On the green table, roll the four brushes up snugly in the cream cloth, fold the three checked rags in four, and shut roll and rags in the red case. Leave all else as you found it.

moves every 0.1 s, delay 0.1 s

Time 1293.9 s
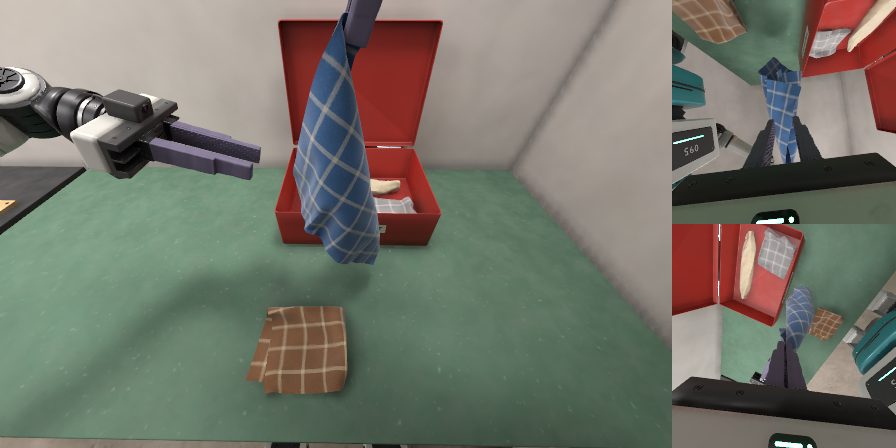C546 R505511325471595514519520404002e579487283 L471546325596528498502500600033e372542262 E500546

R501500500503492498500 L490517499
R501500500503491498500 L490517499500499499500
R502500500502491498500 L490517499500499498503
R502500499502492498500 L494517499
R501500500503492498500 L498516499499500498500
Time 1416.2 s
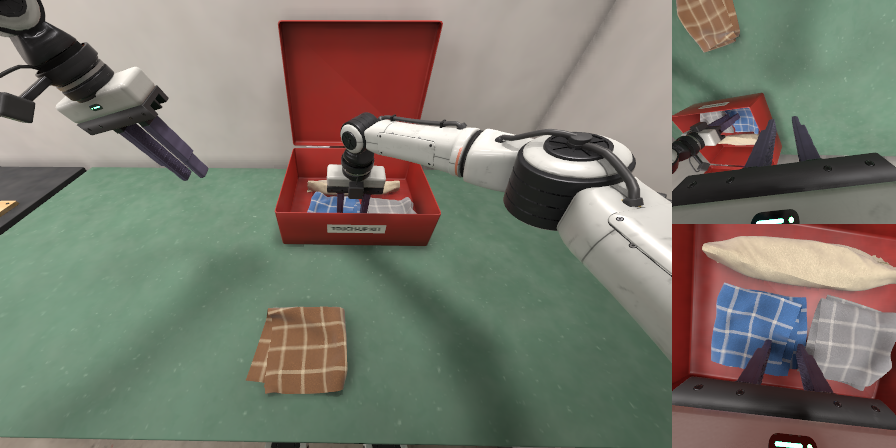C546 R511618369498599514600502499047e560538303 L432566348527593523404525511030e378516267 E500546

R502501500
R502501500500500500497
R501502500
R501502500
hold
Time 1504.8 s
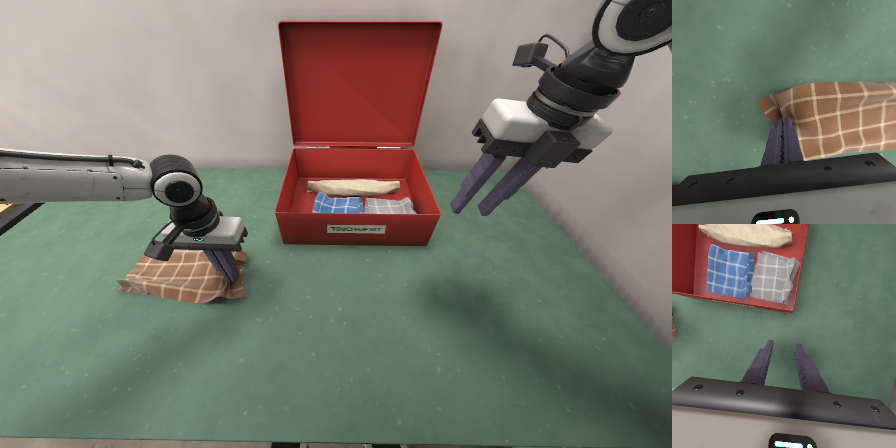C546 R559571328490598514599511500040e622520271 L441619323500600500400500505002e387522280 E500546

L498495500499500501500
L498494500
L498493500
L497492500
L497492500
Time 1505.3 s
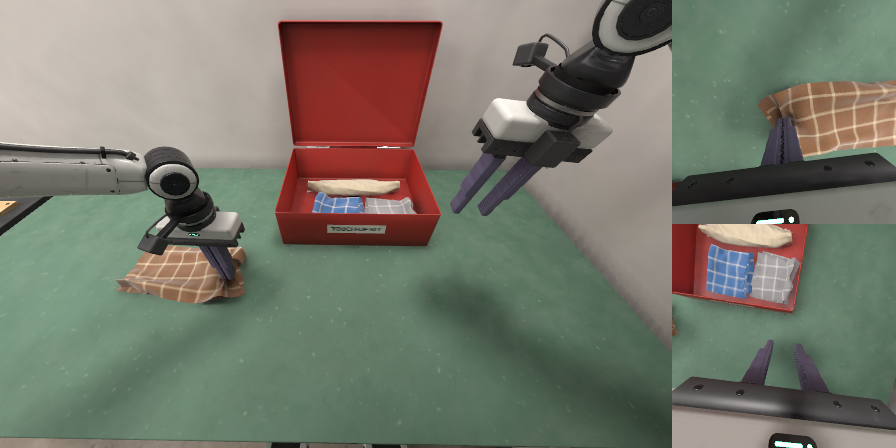C546 R559571328490598514599511500040e622520271 L440616323499600499400499505002e387521279 E500546

L497493500
L497493500
hold
hold
hold
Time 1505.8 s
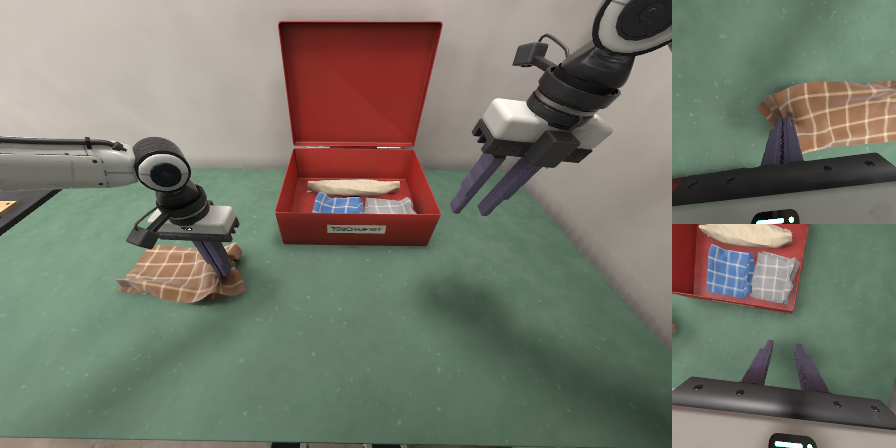C546 R559571328490598514599511500040e622520271 L438613323499600499400499505002e385520277 E500546

L500500500
hold
L502502500
L504504500
L505505500500499499500
L505505500
L505505500
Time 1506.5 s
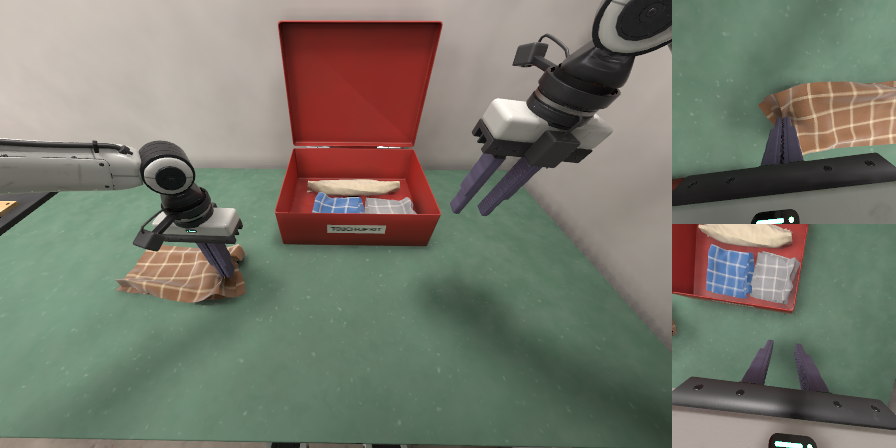C546 R559571328490598514599511500040e622520271 L440614323500600499400500504002e386520278 E500546

L505505500501500500500
L504505501
L502505500
L501505500
L502506499
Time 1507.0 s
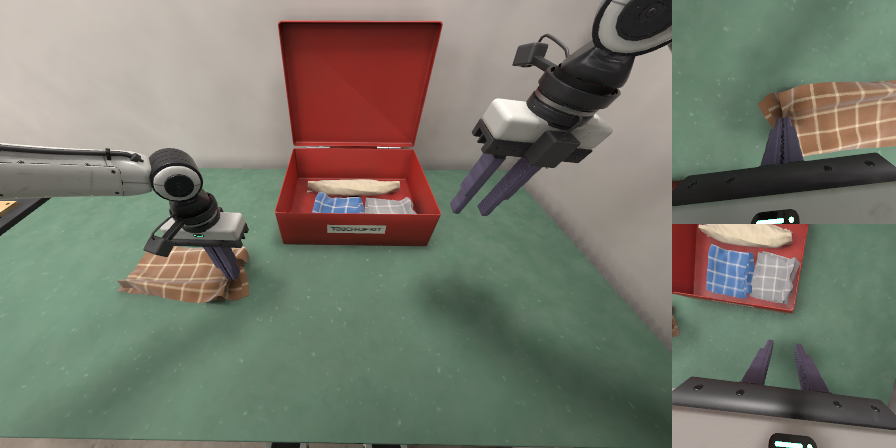C546 R559571328490598514599511500040e622520271 L442617323500600500400500504002e387522280 E500546

hold
hold
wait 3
L500501501
L500502501
hold
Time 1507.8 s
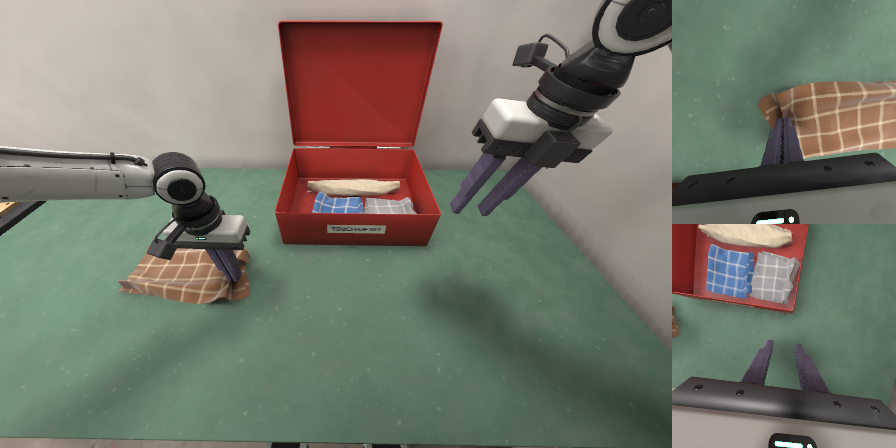C546 R559571328490598514599511500040e622520271 L442618323500600500400500504002e387522280 E500546

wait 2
L500501500500500500510
L502501500500500500507
L503501500500500500511
L503501499
L503501499499500500514
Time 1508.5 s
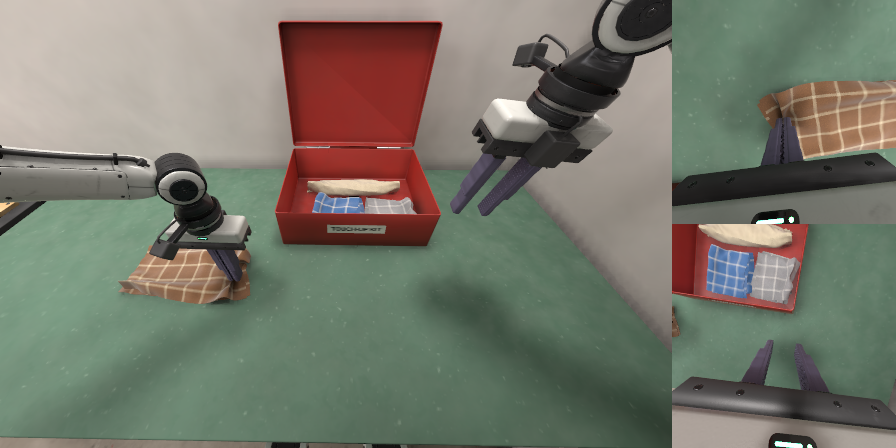C546 R559571328490598514599511500040e622520271 L443619323500600500400500504005e388522281 E500546

L503500500
L503500500500500500515
L503500500
L503500500500501500505
L503501500
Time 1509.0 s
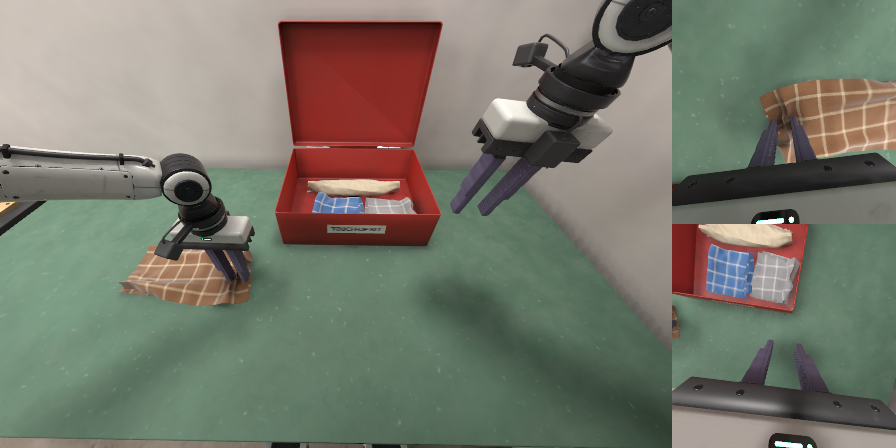C546 R559571328490598514599511500040e622520271 L445619323500600500400500504024e389522282 E500546

L503502500500500500506
L503502500
L503502500500500500505
L503502500
L503502500500500500505
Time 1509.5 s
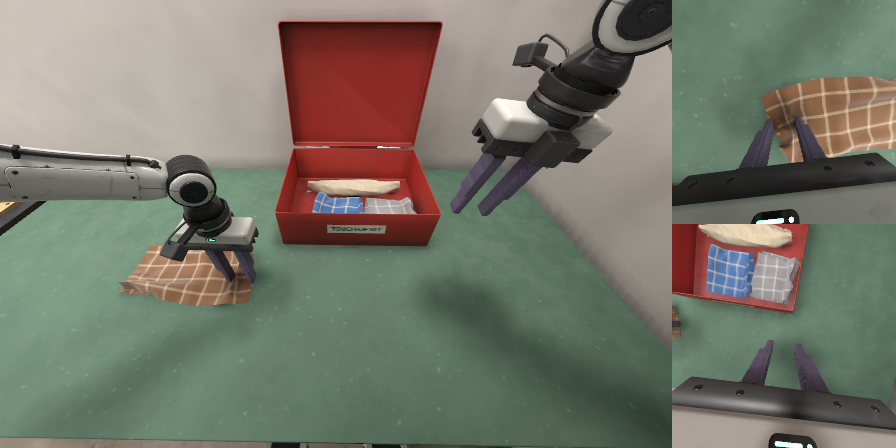C546 R559571328490598514599511500040e622520271 L446620323500600500400500504040e390523283 E500546

L503502500
L503501500500500500506
L503502499
L502502499
hold
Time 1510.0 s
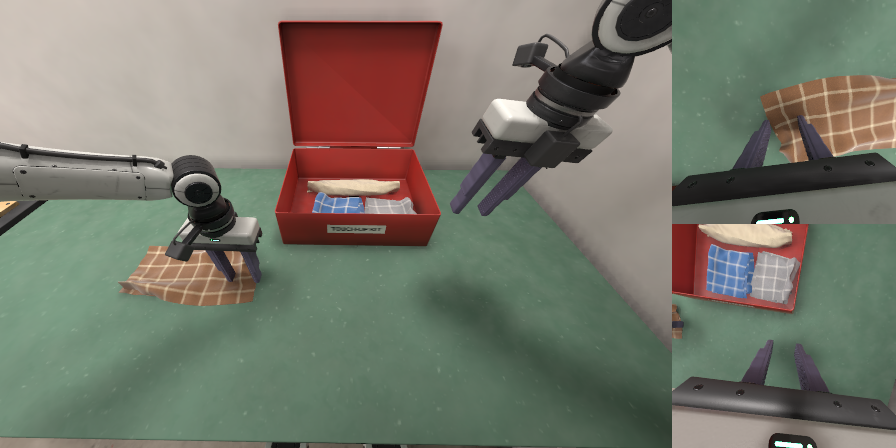C546 R559571328490598514599511500040e622520271 L448620323500600500400500504050e391523284 E500546

hold
L500499500500497501504
L500498500500494502508
L500498500500493503500
L500497500500493503500
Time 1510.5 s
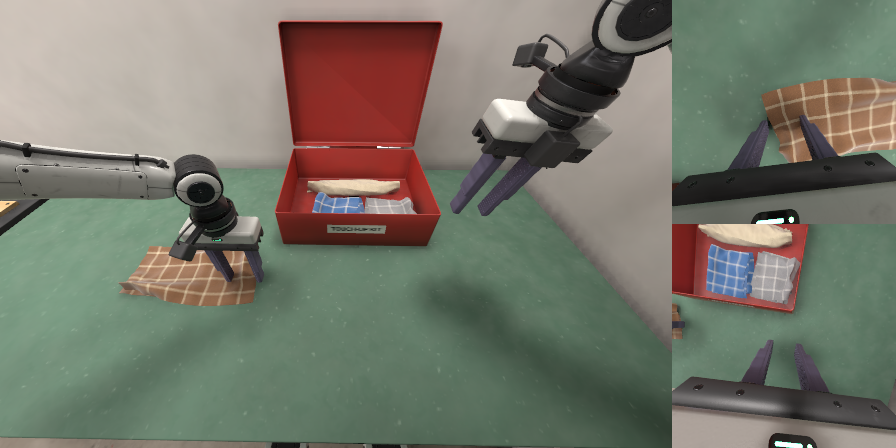C546 R559571328490598514599511500040e622520271 L448619323499600500400499500058e392522284 E500546

L500498500500494503500
L501501500500495502500
L501502500500496502500
L500502500500496502500
hold
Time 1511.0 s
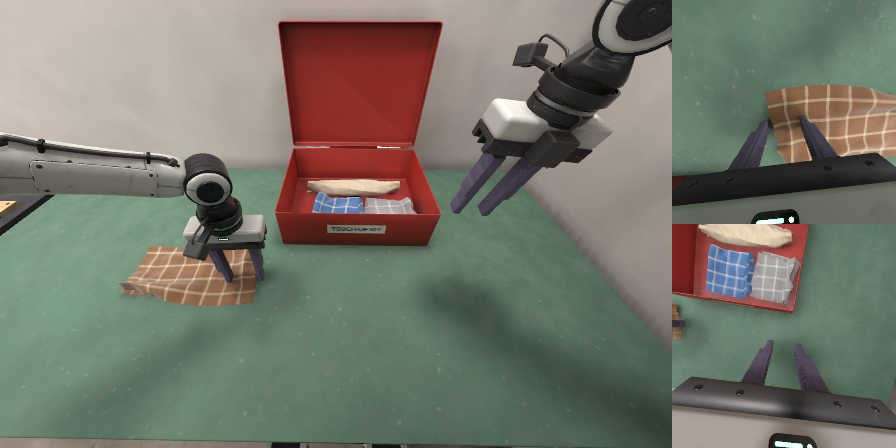C546 R559571328490598514599511500040e622520271 L449619323494600500401494489058e395521286 E500546

hold
hold
L500501500
L500503500
L500504500
L500505499
